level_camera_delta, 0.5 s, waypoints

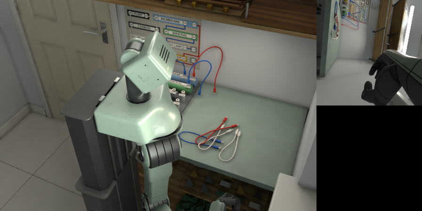R 246 1062 675, 93 23 30, -15 -49 86, 10, tips 22 35 129, 23 77 130, 8 52 90, -13 48 80. Base. Camera 1249, -3 65 76, 100 4 0

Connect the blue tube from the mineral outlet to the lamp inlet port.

R501500500500500500501t500500500i500500500m500500499r500500500 B507500595
